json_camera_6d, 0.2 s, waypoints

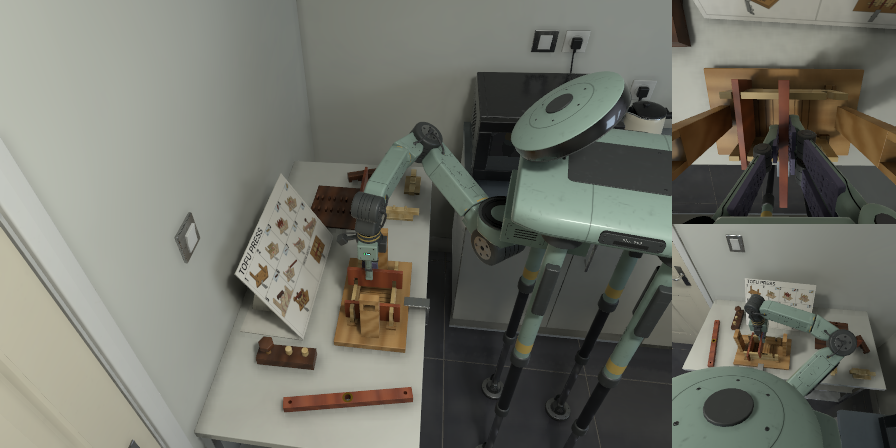R 95 136 1423, 6 72 69, 16 -69 71, 9. Base. Camera 1227, -7 -72 -69
{"arm": {"position": [0.095, 0.136, 1.423], "rotation": [-0.985, -0.066, 0.157, 0.159, -0.689, 0.707], "gripper": 0.009}, "base": [0.000, 0.000, 0.000]}

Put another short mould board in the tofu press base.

{"arm": {"position": [0.096, 0.151, 1.437], "rotation": [-0.985, -0.067, 0.157, 0.159, -0.688, 0.708], "gripper": 0.000}, "base": [0.000, 0.000, 0.000]}
